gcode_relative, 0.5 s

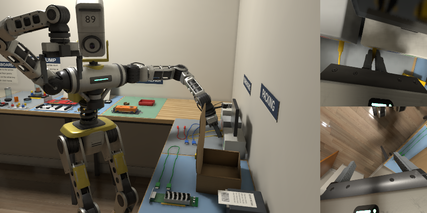R 368 -285 428, 0 0 -100, 0 100 0, 110. L 461 495 54, 33 29 -90, 65 -76 -1, 10. Base. Camera 1325 -649 596, -74 62 -27, 64 77 1

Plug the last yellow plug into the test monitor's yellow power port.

T2 G91 G1 X-6.5 Y-5.4 Z0.0 A-0.8 B1.2 C-0.2 S25.8
M100 (base) 0.5 0.4 0.0
